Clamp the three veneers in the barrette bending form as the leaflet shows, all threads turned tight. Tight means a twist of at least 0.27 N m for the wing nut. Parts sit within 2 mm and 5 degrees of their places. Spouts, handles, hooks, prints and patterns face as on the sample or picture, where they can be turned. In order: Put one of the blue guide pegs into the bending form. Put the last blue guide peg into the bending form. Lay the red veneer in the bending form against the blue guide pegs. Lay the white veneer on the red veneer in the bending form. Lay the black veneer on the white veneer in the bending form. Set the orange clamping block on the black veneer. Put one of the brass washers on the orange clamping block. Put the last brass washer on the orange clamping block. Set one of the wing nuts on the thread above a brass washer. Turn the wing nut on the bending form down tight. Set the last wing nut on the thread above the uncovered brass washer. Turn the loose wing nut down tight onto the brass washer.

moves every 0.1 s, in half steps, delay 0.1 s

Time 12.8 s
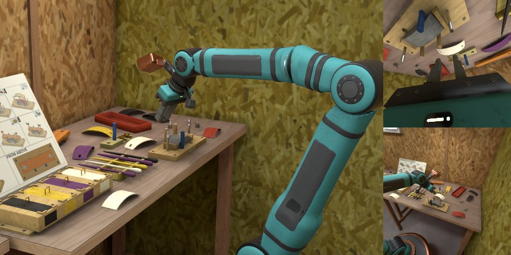C516 R469626704462585537431501428028

R383506542500486502500
R386512540500486502500
R400518536500488502500
R414520529500492502500
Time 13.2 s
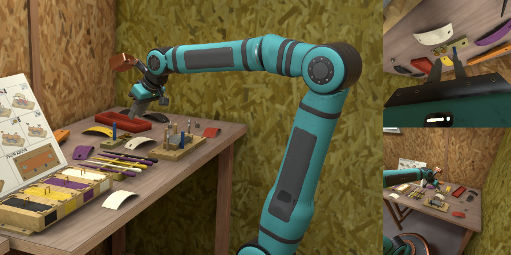C516 R448629711459585534437501422028

R442518522500494502500
R464512513
R485504506
hold
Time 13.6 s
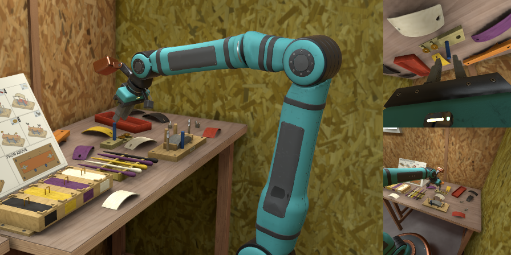C516 R441632714458584533439500421028

R500498498
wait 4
R504496499
R503496497
R503496497
hold
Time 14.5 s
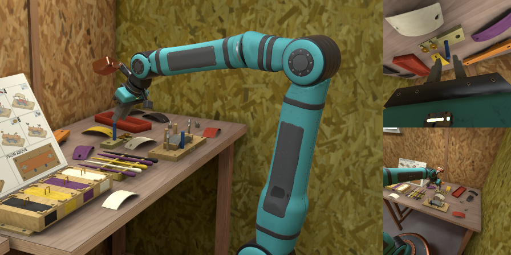C516 R441631713458584533439500421028

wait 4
R496506501
R491518504
R484532510498498500500
R480538513
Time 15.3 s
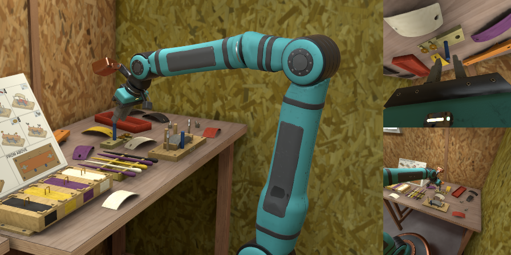C516 R439635714458584533439500421028

R484534512
R490524509
R497510503
hold
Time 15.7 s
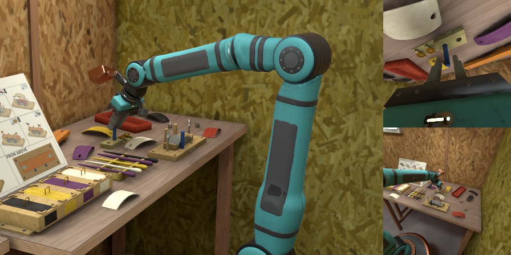C516 R437640716457585532439500421028

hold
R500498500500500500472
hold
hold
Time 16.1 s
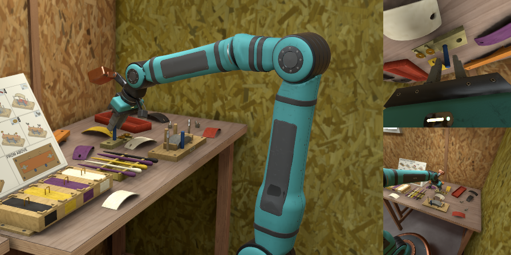C516 R436640716457585532439500421011

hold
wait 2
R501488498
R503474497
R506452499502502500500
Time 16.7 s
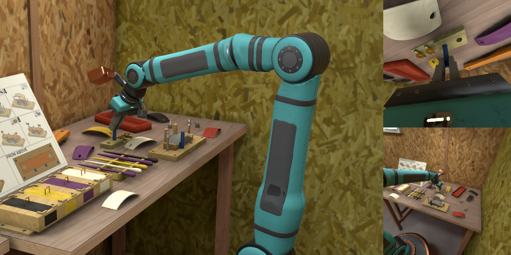C516 R436638716457585532439500421011

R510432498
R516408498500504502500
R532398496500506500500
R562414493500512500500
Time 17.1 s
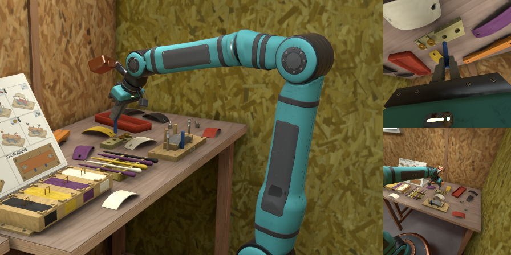C516 R439624716458584533437500422011

R593444492500516500500
R615472491500518500500
R623490489500518500500
R623498489500518500500
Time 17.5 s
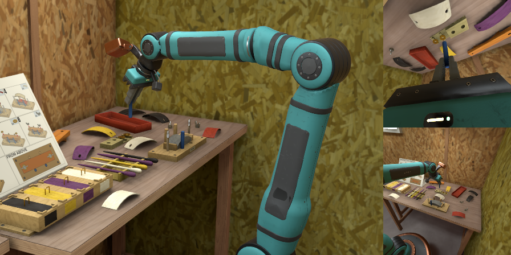C516 R456616715461584537430499428011

R625500491500518498500
R625500491500518498500
R625500491501518498500
R625506491501520498500
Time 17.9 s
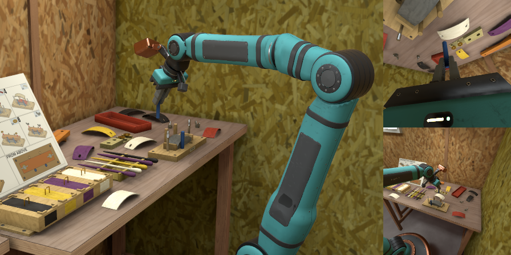C516 R481617713466584541422499438011

R619514490500520498500
R593536492500516498500
R561554496500510498500
R531554499
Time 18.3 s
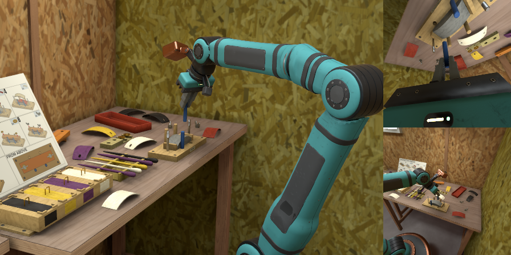C516 R498621712470585544416499445011

R513540501
R502520501500502500500
hold
hold
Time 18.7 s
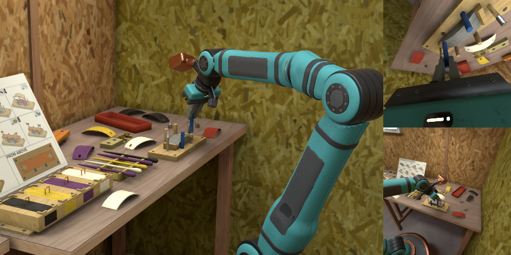C516 R501628712472585545415500447011

R502498500
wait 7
R500500502
hold
hold
hold
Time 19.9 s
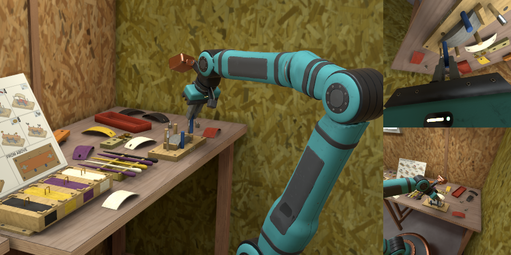C516 R501628712472585545415500447011

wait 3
R502510500
R502522501
R502536501
R500540502
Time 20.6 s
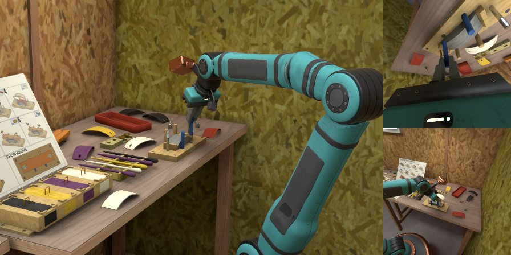C516 R501631712472585545415500447011

R500538500
R500532500
R502528500
R502528500
